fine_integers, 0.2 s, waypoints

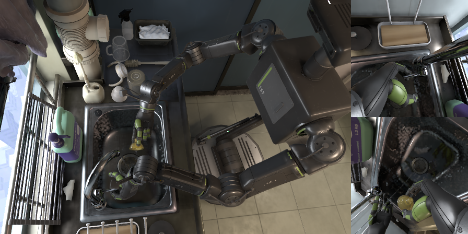R 569 -13 69, 30 95 -5, 17 -11 -98, 35, tips 14 21 124, 24 71 125, 7 70 125, -10 43 56, -22 42 51. L 683 105 55, 53 -56 -64, -5 -77 63, 44, tips 15 -18 125, 24 -76 126, 7 -76 125, -10 -40 66, -21 -39 60. Base. Camera 604 323 1015, -20 -40 -89, -96 26 10
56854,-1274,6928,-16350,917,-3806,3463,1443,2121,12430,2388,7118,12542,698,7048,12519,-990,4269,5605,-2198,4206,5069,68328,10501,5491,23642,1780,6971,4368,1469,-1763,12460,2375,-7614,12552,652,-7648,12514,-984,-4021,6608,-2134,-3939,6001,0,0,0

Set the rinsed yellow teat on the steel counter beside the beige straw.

54518,-3766,6385,-18993,-407,-3887,2018,1601,3892,12032,2283,6218,12346,643,6127,12223,-1001,4291,5602,-2163,4208,5057,67875,11156,5354,23635,1688,7004,4053,1474,-1767,12459,2377,-6988,12480,678,-7602,12533,-986,-4021,6607,-2111,-3941,6015,-5,-11,0
